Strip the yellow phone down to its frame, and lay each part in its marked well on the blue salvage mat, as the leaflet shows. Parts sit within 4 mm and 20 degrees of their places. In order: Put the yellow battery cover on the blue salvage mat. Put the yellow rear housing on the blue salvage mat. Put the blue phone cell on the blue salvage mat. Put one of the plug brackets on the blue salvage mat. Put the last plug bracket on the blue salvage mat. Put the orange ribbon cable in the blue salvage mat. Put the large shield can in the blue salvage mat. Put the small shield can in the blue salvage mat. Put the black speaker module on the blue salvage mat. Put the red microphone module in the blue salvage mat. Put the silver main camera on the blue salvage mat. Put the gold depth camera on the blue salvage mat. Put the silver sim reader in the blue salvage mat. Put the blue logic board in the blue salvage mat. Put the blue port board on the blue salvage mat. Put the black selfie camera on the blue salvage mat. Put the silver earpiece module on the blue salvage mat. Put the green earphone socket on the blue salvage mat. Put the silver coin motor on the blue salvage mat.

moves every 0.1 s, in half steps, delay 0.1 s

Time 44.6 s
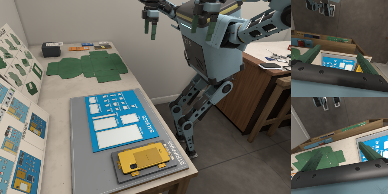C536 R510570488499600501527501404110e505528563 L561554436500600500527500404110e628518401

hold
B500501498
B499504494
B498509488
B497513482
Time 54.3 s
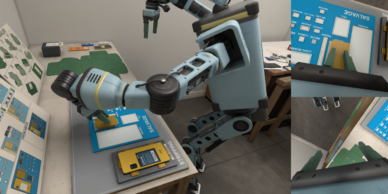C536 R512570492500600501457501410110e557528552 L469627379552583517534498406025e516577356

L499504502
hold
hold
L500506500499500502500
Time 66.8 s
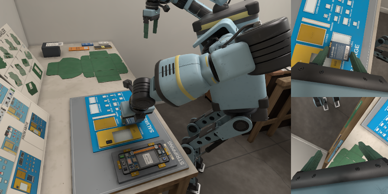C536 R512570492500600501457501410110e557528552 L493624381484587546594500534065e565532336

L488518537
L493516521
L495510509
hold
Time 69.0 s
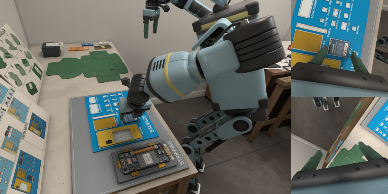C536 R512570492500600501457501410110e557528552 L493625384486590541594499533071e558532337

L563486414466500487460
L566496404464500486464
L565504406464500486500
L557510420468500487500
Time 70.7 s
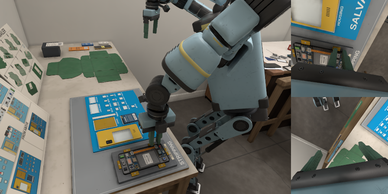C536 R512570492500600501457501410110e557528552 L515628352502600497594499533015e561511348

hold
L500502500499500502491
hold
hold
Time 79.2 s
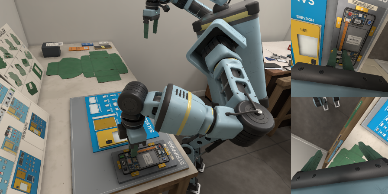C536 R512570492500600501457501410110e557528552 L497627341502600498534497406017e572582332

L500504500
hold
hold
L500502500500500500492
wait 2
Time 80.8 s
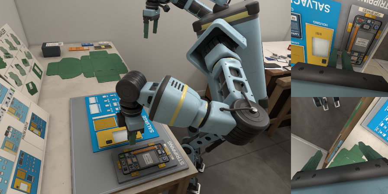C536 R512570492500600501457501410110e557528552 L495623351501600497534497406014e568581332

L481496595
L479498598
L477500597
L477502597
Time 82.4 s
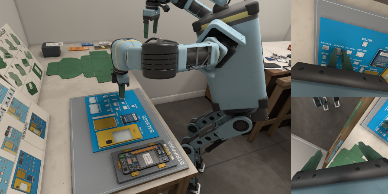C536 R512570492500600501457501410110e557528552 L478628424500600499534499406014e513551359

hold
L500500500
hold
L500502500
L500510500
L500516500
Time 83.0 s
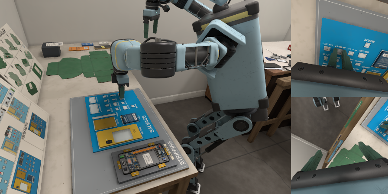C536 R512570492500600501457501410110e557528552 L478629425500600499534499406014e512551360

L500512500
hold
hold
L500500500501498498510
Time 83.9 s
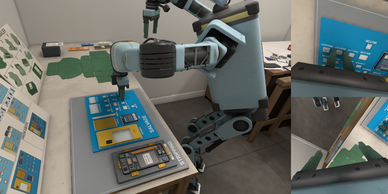C536 R512570492500600501457501410110e557528552 L478631425500600499534499406019e511552361

L503476490
L511476472
L517478450500500500493
L524482433
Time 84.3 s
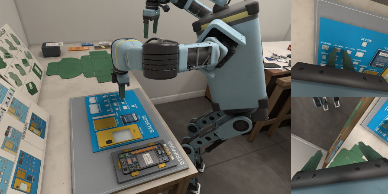C536 R512570492500600501457501410110e557528552 L479627423500600499534499406019e514551358

L528488419
L530492411
L532492408
L532494408
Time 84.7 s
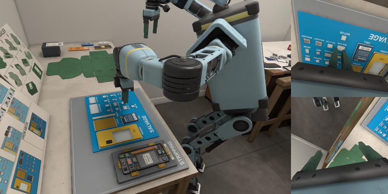C536 R512570492500600501457501410110e557528552 L484624408500600500534500406012e529559344

L532496408e590558459
L533498406e589550470
L534498404
L533498406
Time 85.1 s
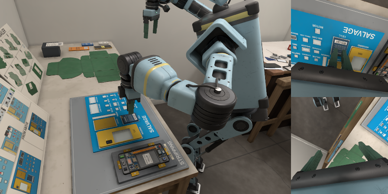C536 R512570492500600501457501410110e557528552 L492622385501600500534500406012e549572335

L531500405
L531504405
L531506409e569514496
L528506415e563494494
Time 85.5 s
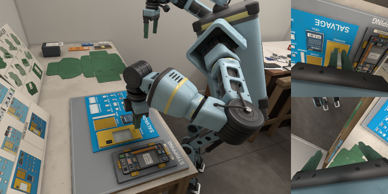C536 R512570492500600501457501410110e557528552 L499622365501600500535500406012e567582332

L525508424e550490496
L520510437
L514512455
L510512471
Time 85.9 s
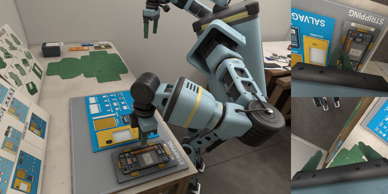C536 R512570492500600501457501410110e557528552 L505624350501600500535499406012e579581332

L506510485
hold
hold
L498500499
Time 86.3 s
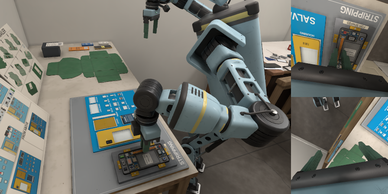C536 R512570492500600501457501410110e557528552 L507626344501600499535499406012e581582332

hold
L500500500
L500506500
L500514500
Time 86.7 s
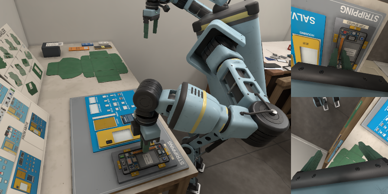C536 R512570492500600501457501410110e557528552 L507626344501600499535499406012e581582332

L500516500
hold
hold
L500502500500500500488
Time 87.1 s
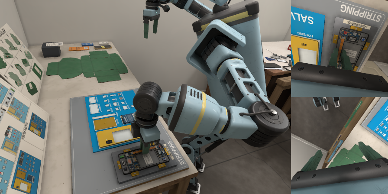C536 R512570492500600501457501410110e557528552 L507628344501600499535499406012e581582332

hold
hold
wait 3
L500490500
L497480501
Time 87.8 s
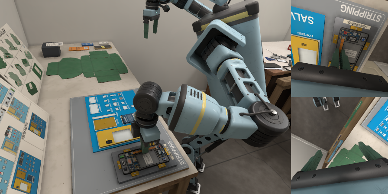C536 R512570492500600501457501410110e557528552 L507628344501600499535499406006e581582332

L488474514
L473476531
L457482547
L445490556
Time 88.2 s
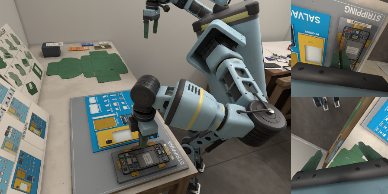C536 R512570492500600501457501410110e557528552 L504624347501600499535499406006e577581332

L438496564
L434498571
L433500573
L433502573
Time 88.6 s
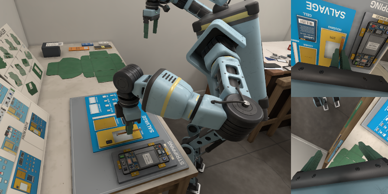C536 R512570492500600501457501410110e557528552 L490622361502600499535498406006e560576332

L432506572
L433508570
L437510566
L444512562
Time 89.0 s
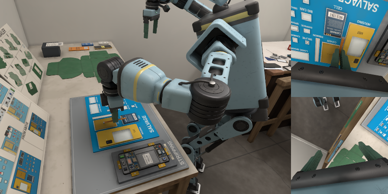C536 R512570492500600501457501410110e557528552 L475624377501600499535498406006e540566337

L452514551
L461516540501500503500
L475518527
L487516515502500501500
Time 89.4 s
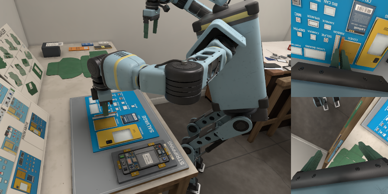C536 R512570492500600501457501410110e557528552 L465627388501600499534499406006e527559345

L494510506
hold
hold
hold
L501508498
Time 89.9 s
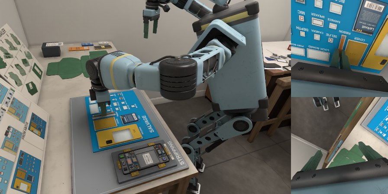C536 R512570492500600501457501410110e557528552 L463629390500600500534500406006e524558347

L502516497498500499500
L502512497
hold
L500500500
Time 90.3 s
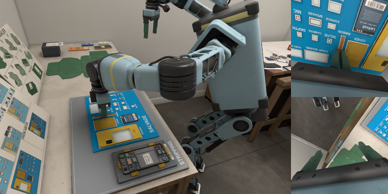C536 R512570492500600501457501410110e557528552 L463631390501600499534499406006e524558347

hold
L500500500500500500510
L500500500500500500506
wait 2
L500498500
L500488500
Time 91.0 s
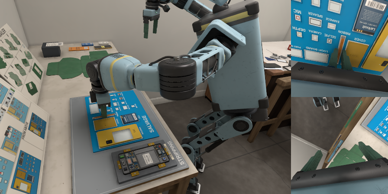C536 R512570492500600501457501410110e557528552 L463631390501600499534499406012e524558347

L501478498500498500500
L506476490500486500500
L511478481502472501505
L518482469503464499500
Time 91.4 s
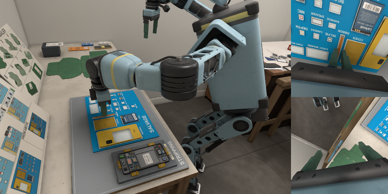C536 R512570492500600501457501410110e557528552 L464627389501600499539499408012e525558346

L524486458501462498500
L528490451501462498500
L528490447503462499500
L530492443503462499500e550528473
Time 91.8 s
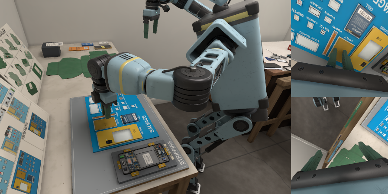C536 R512570492500600501457501410110e557528552 L469624380501600500563500422017e534563341

L532494444501462498500e550524478
L532496444501462498500e548524481
L531496446501462498500
L532498444501462498500
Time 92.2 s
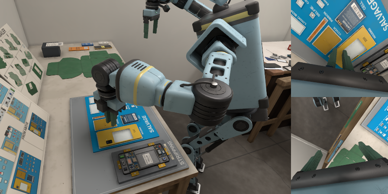C536 R512570492500600501457501410110e557528552 L475623370501600502581501441017e545569336

L529498445503462499500
L529500445503462499500
L530502443501462498500
L532502444501462498500
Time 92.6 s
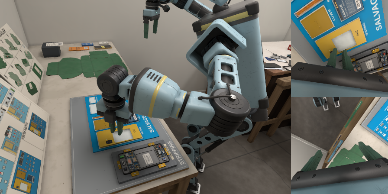C536 R512570492500600501457501410110e557528552 L482622356500600504595501470017e555575333

L531504446501462498500
L529506450501462498500
L525508452503462499500
L520510461503462499500
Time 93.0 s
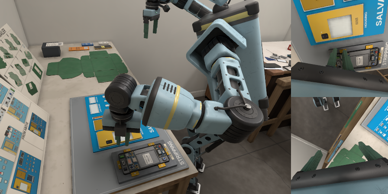C536 R512570492500600501457501410110e557528552 L489623344500600505600500499017e564579332

L517510470501464498500
L511510481500466500500
L507512488500470500500
L503508495501482498500
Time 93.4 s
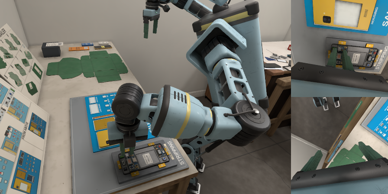C536 R512570492500600501457501410110e557528552 L493625338499600506597500524017e569582332

hold
hold
hold
L499504502499500502500
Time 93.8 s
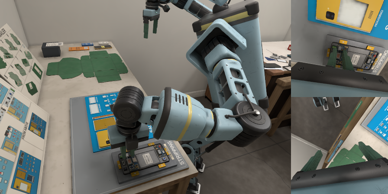C536 R512570492500600501457501410110e557528552 L493626337499600507594499535017e570582332

L499510502
L500512500
L500512500
L500508500
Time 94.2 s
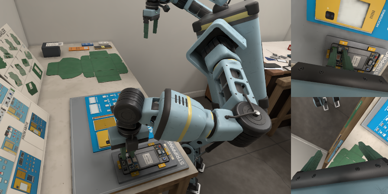C536 R512570492500600501457501410110e557528552 L493628337498600506594500535017e570583332

hold
hold
L500502500500500500497
L500502500500500500496
L500502500501500498497
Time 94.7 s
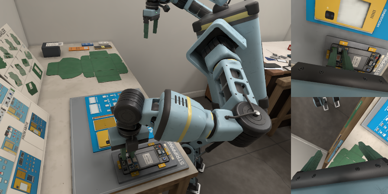C536 R512570492500600501457501410110e557528552 L493628337498600506594500535017e570583332

L500502500
L500502500500500500500
hold
hold
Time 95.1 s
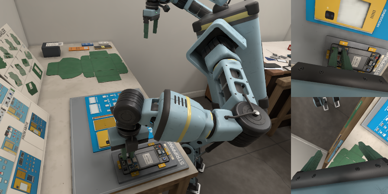C536 R512570492500600501457501410110e557528552 L493628337498600506594500535013e570583332

hold
L500490500
L501480503
L498476520
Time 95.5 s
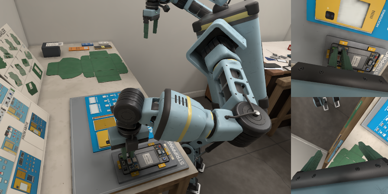C536 R512570492500600501457501410110e557528552 L493627337498600506594500535013e570583332

L495478541e489490499
L492482562e485488498
L490488577
L486494589
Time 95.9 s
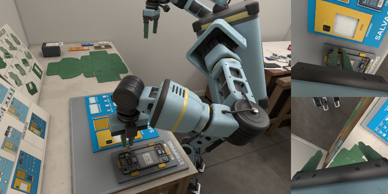C536 R512570492500600501457501410110e557528552 L492623347498600506594500535013e568581332

L485498595
L487500599
L487500599
L486502598
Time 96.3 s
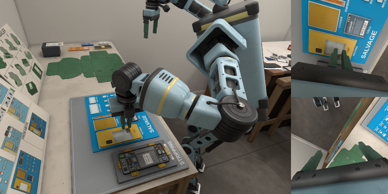C536 R512570492500600501457501410110e557528552 L489622368498600506594500535013e560578333

L487506599
L487508599
L487508596
L488510590
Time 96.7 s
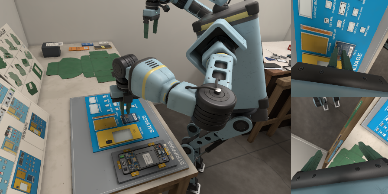C536 R512570492500600501457501410110e557528552 L486623387497600506594500535013e547571335

L489512584
L490514570
L492514555
L494516535501500498500
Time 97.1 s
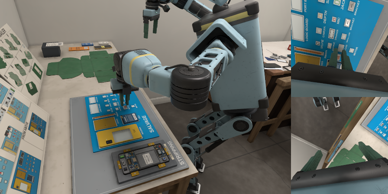C536 R512570492500600501457501410110e557528552 L483626405497600506594501535013e532562342

L497514521
L499508511
hold
hold
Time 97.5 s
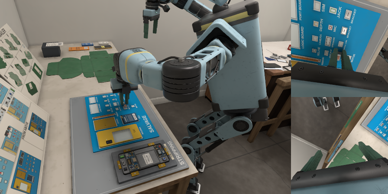C536 R512570492500600501457501410110e557528552 L483629411498600506594500535013e526558346

hold
L498508499501500503500
L497516501
hold
L498504499
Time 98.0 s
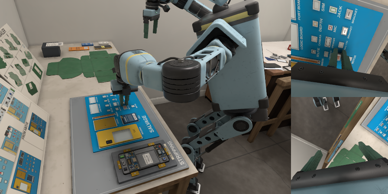C536 R512570492500600501457501410110e557528552 L482631411497600507594501535013e526559346

hold
hold
L500500500500500500504
hold
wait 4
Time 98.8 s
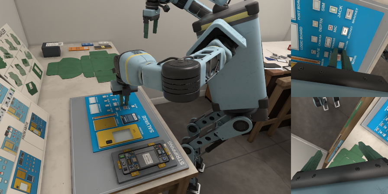C536 R512570492500600501457501410110e557528552 L482631411497600507594501535016e526558346

L500498500
L500490500
L501478498500504500500
L501476487500516500500
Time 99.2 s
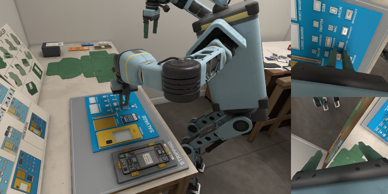C536 R512570492500600501457501410110e557528552 L482629411497600507594501534017e527558346

L502478471500528500500
L506482453498534499500
L508486442497538501500
L508490433499538502500
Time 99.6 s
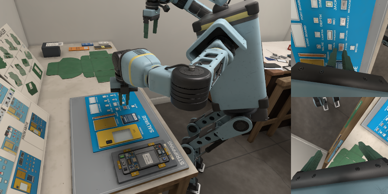C536 R512570492500600501457501410110e557528552 L483625403499600507599500513017e532561342

L509490427497538501500e552532474
L509492424498538499500
L509496424498538499500
L508496426497540501500
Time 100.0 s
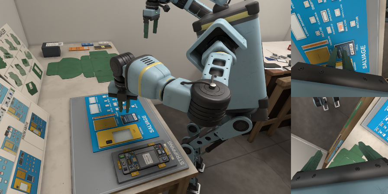C536 R512570492500600501457501410110e557528552 L485623387500600506599501484017e543569336

L509496427497540501500
L510498425497538501500
L509500424497538501500
L509500424497540501500
